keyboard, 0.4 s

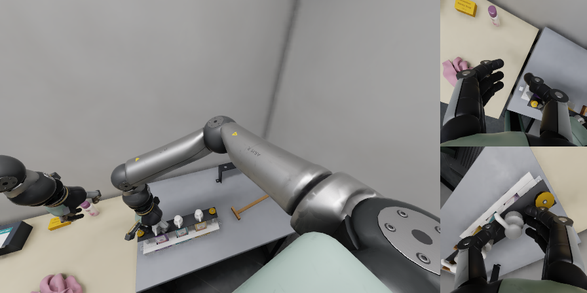R -249 671 276, 1 100 -1, -95 1 31, 44, tips 0 -31 145, 23 27 146, 0 30 147, -23 29 146. L -473 542 297, -17 93 33, 79 -7 61, 35, tips 0 28 144, 23 -25 147, 0 -25 146, -23 -25 146. Base. Camera 1661, 0 66 75, 100 0 0

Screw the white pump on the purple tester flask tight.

R> r19 w1 index 0 3 1
